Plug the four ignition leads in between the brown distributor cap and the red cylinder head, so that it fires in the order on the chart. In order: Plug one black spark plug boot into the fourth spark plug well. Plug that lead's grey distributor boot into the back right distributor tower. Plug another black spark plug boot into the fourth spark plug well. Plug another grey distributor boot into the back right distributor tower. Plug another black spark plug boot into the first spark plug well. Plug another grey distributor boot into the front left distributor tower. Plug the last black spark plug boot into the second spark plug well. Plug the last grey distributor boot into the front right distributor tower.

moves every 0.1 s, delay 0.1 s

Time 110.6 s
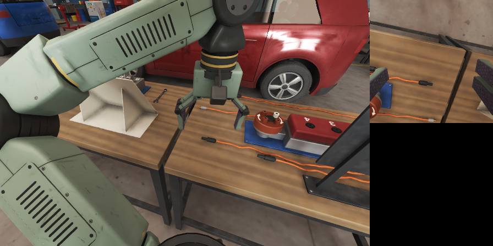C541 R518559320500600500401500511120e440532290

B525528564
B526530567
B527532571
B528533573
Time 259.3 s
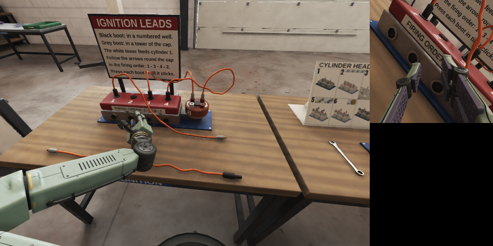C541 R454602377464522591566437541031e419553263

R544509496488493487500e513491542
R546507496487494488500
R550504495487495488500
R553502495486496488500
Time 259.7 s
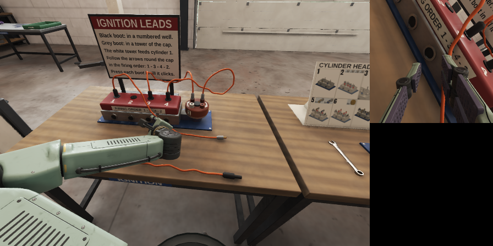C541 R473605375462544581549436558031e425551281

R554499494486496488500
R553497495486496488500e525496540
R552496495485497488500e527496537
R551494496485497489500
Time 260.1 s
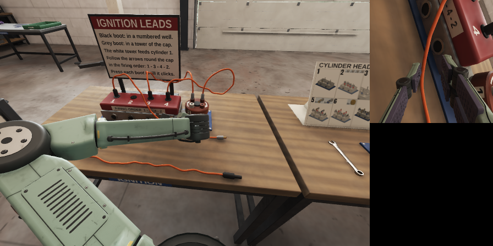C541 R496605373467566568535441573031e435550298

R549493495485497489500
R546494495485498489500
R544493496485498489500e526502526
R542493496485497490500e526501524
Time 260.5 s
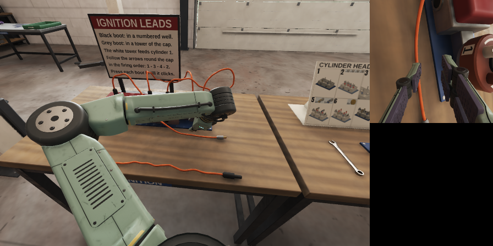C541 R516602371477584550523455586031e447551311

R539494496485497490500e525504522
R536495496484498490500e522508520
R531498496484498490500e521509518
R526502496484498491500
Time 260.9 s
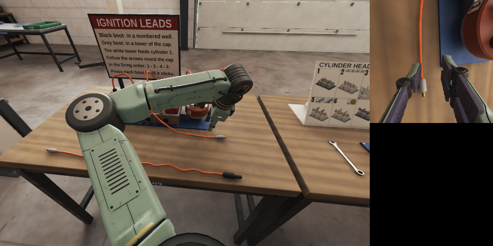C541 R533599369489595528514473595031e457553320

R519507498485498493500
R510511499487498495500
R504513499489498496500
R500513499491498497500
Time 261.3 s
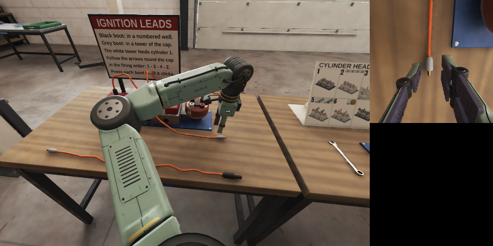C541 R540603368498600507509493599031e462560325

R499510500494499498500
hold
hold
hold
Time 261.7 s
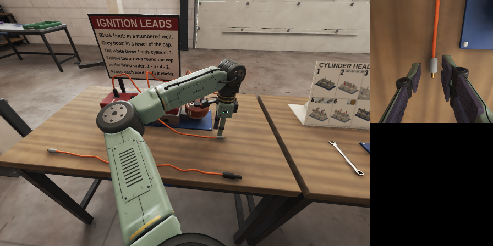C541 R540606368500600500508500600031e462562325

R500509502500501497500
R500518504500502495500
R500522503e493513498
R500521501e496510499
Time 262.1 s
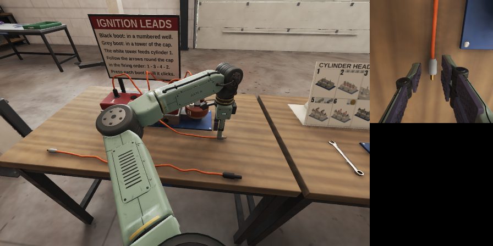C541 R540611369504600500510500600031e460567325

R501515500e497507499
R500510500e499505500
R500505500e498502499
hold
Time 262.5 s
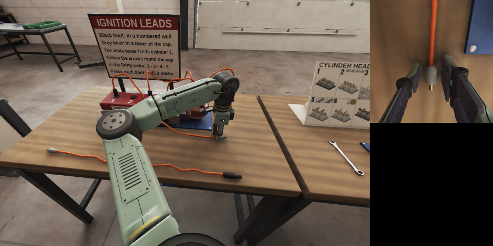C541 R540617369504600500510500600031e459569325

hold
hold
R500500500500500500469
hold
hold
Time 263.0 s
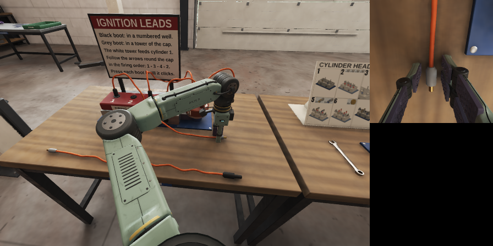C541 R540617369505600500510500600027e459569325

hold
hold
hold
hold
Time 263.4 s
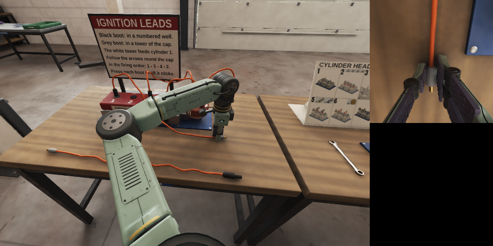C541 R540617369505600500510500600015e459569325

hold
R500493500
R501482500
R499473500503503501500
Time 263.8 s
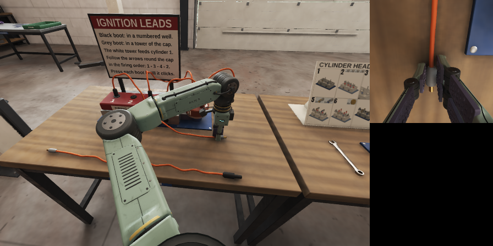C541 R540615369505600500510500600015e460567325

R494471500508507504500
R490471501511510506500e495474492
R489475501512511508500e494475491
R488478501513511508500
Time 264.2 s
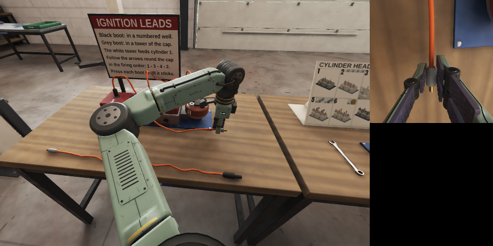C541 R537603369499599512521489597015e458558322

R487480502514512508500
R487482502513511508500
R487483503513511509500
R488484504513511509500
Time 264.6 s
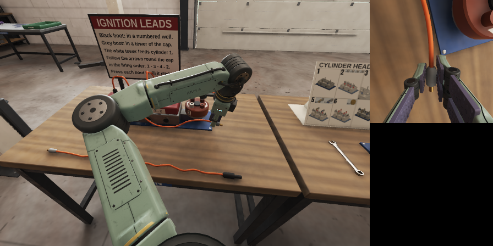C541 R532594370491594532539474588015e454552317

R488485505514511508500
R487486506514511508500e488488485
R487486506514511509500
R488486507514510509500
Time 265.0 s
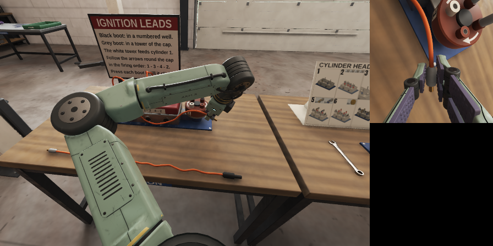C541 R526588372487584552557463574015e448547311

R489487508514510509500
R488488509514510509500
R488488509514510509500
R489488509514510509500e485511490
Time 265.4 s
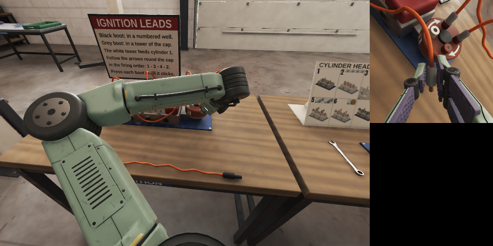C541 R521583376486569570572458556015e443545305

R490489509514510510500e486515492
R490490509514509510500
R490490509514509510500
R491491510514509510500
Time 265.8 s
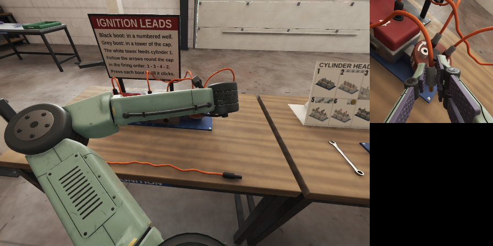C541 R517578380488552585584460536015e437549300

R491493511513509511500
R492494511514509511500
R493494511514509511500
R494496511513508511500
